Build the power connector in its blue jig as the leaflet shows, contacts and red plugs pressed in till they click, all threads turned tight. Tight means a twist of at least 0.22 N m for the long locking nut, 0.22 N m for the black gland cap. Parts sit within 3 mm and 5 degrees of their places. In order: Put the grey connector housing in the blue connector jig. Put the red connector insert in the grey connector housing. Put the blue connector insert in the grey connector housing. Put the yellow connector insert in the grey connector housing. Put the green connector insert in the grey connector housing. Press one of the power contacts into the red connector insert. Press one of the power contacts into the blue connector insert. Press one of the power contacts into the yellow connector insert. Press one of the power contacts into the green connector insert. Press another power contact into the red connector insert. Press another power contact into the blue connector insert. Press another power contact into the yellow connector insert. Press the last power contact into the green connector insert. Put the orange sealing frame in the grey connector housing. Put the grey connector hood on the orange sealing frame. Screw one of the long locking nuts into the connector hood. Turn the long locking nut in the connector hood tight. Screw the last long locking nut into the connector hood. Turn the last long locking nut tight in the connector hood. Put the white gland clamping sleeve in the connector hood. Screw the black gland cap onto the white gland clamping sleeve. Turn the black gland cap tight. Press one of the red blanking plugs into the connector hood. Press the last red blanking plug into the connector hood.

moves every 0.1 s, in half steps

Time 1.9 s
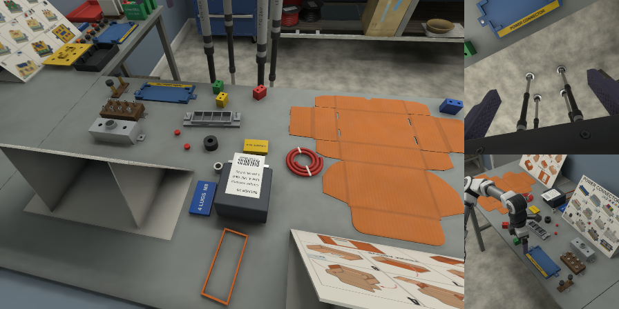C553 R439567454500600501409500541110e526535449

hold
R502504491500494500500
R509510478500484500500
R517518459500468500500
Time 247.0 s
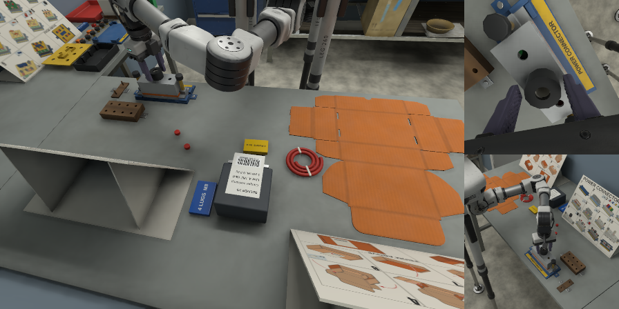C553 R433608420500600500551500586054e499564359

R501500501501412499500
R501500501501390499500
R500500500500378500500
R500500500500374500500
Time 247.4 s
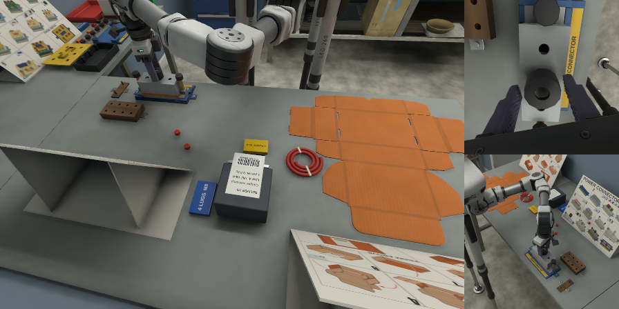C553 R433608420500600500483500599054e499560359

R500502500500374500500
R500500500500374500500
R500500500501374501500
R500500500501372501500
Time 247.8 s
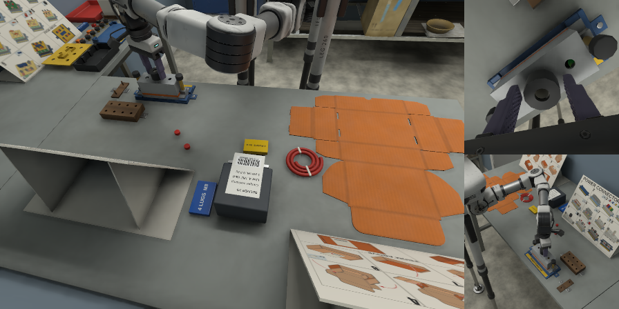C553 R433608420500600500413500549054e500554360

R500500500501374499500e504476504
R499500501501374499500
R501500501500374500500
R501500501500374500500
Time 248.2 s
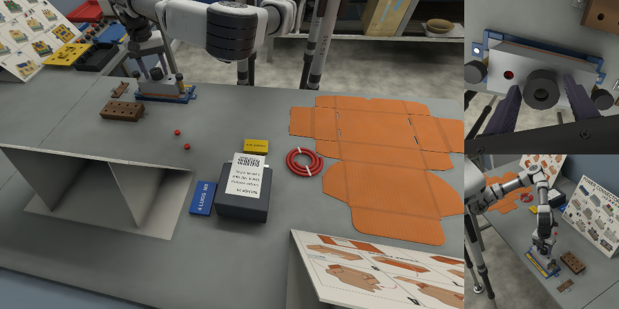C553 R433608420500600500407500463054e501548361

R500500500500374500500e506470508
R500500500500374500500e501496501
R500500500500374500500
R500500500500374500500e501502499
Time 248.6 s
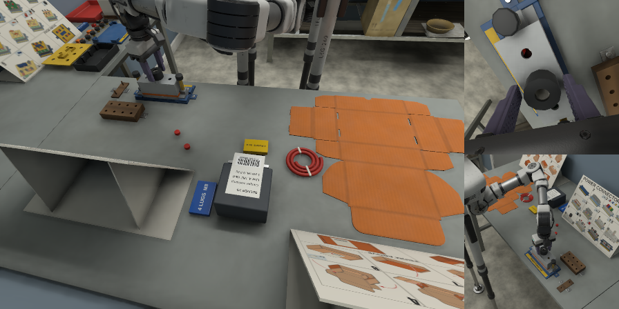C553 R433608420500600500469500405054e502545362

R500500500500372500500e500500500
R500500500500372500500e499504499
R500500500500374500500e499506499
R500500500500378500500
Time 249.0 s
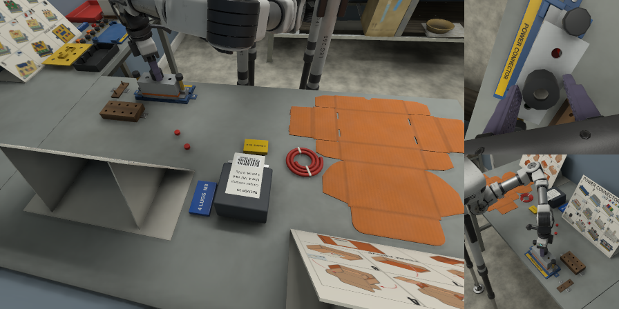C553 R433608420500600500555500416054e502545362

R500500500500398500500e500494503
R500498500500424500460e497512497
R500500500500460500460
R500502500500486500460
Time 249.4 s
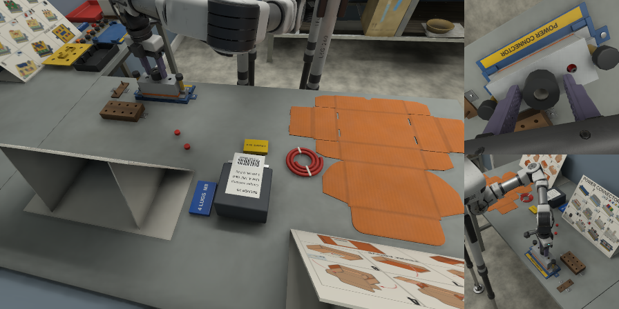C553 R433608420500600500591500458054e502546362

R500500500e499506499
R500500500500500500460
R500500500500500500490
R500500500500500500490
R500500500500500500490
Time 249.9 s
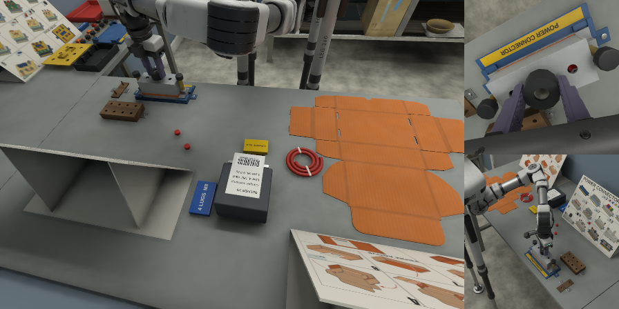C553 R433608420500600500591500459041e502547361

hold
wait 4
R500500500500524500500
R500500500500554500500
R500500500500588500500
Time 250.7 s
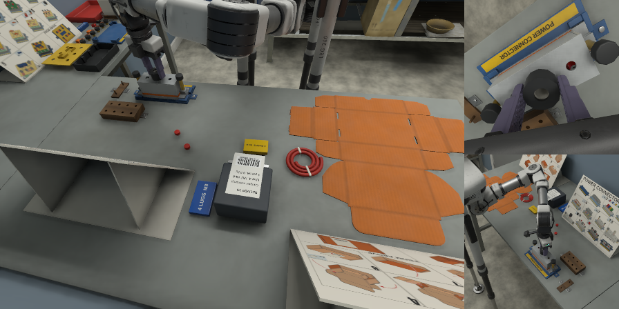C553 R433608420500600500583500444041e502548361

R500500500500610500500
R499500499500622500500
R499500499500626500500
R499500499499628501500e495534493
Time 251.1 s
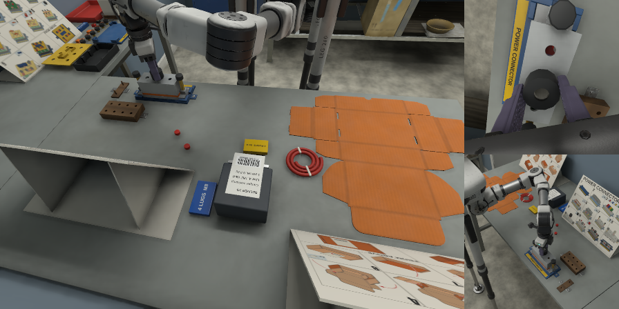C553 R433608420500600500516500401041e500554360

R499498499499628501500
R499498499499626501500
R499498499499626501500
R499498499499626501500
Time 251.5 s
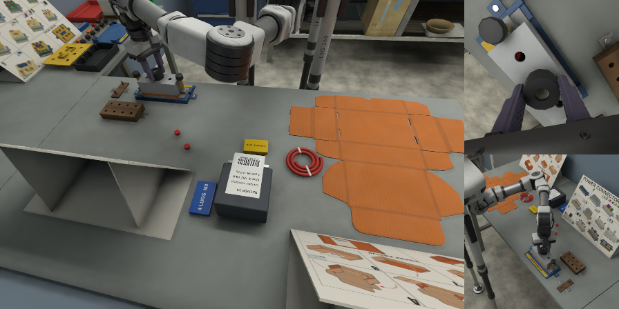C553 R433608420501600500433500426041e499560359

R499498499500628503500e497528497
R499498499500628503500
R499498499499628501500e501502499
R499498499499626501500e503488500
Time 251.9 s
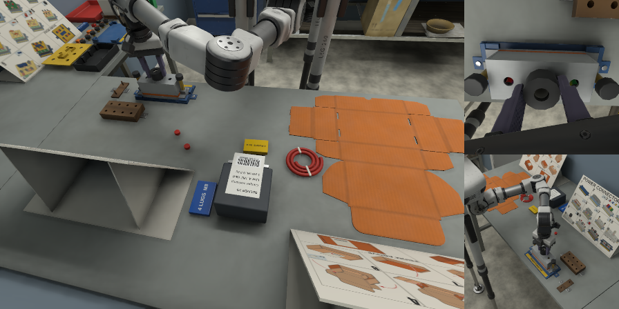C553 R433608420501600500400501506041e498564359

R499498499499626501500
R499498499499626501500
R499498499499628501500e501504499
R499498499499628501500e507482498
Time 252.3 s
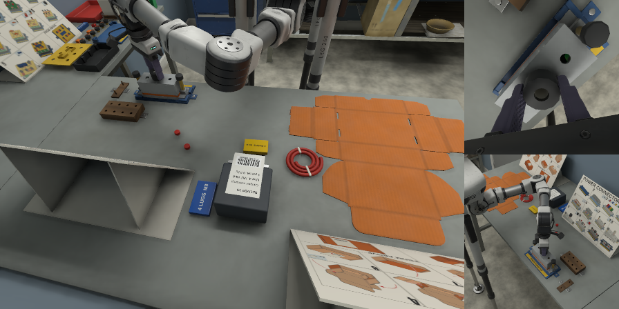C553 R433609420500600500441500581041e498564359

R499498499499626501500
R499498499499626501500
R499498499499624501500
R499498499500602500500
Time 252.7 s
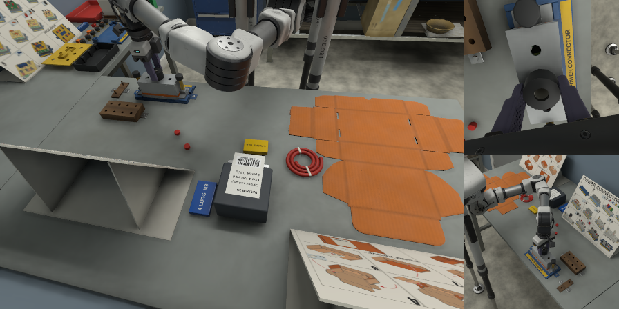C553 R433609420500600500525500597041e498565359

R499498499499576501513
R499498499499542501500
hold
hold
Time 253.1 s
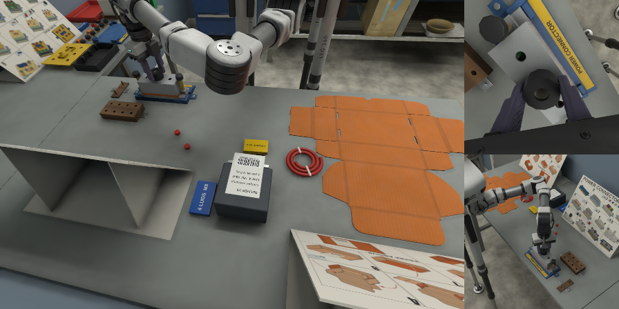C553 R433608420500600500557500582049e498566359

hold
R500500500500500500500
hold
hold
R500500500500474500500
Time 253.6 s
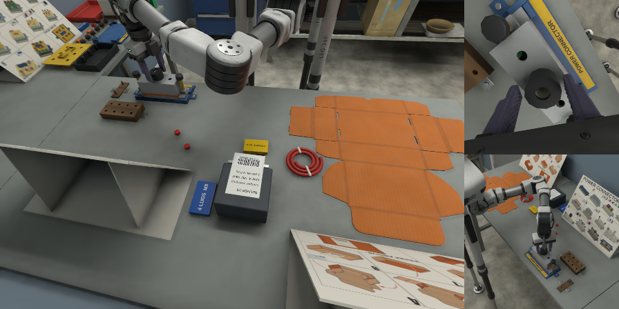C553 R433608420500600500556500583054e498566359

R499500501500446500500
R500500500500414500500
R500502500500390500500
R501502501501378499500
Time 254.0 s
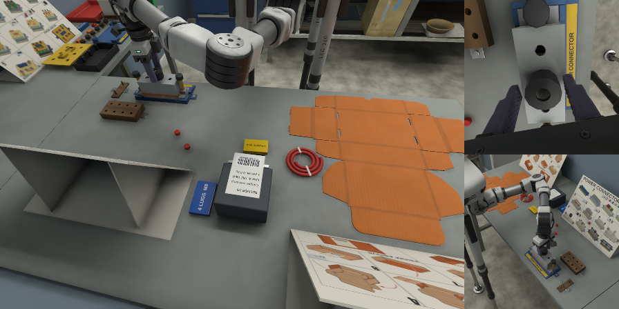C553 R433609420500600500495500600054e499563359

R501500501503374500500
R500498500500374500500e507480498
R500500500500374500500
R500500500500374500500
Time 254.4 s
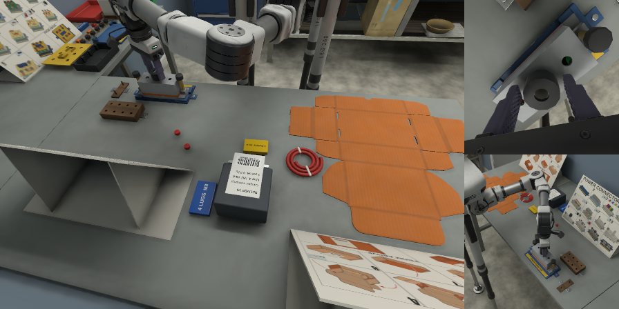C553 R433608420500600500420500560054e499558359

R500500500500374500500
R500500500500374500500
R500500500501374501500
R500500500501374501500
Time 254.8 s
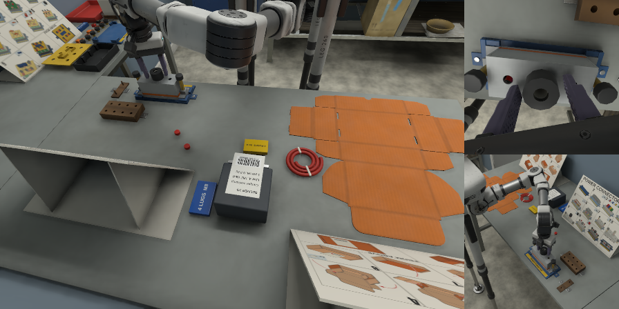C553 R433608420500600500403500476054e501552360

R501500501500374500500
R501500501501374499500
R500500500501374499500
R500500500500374500500e504484504
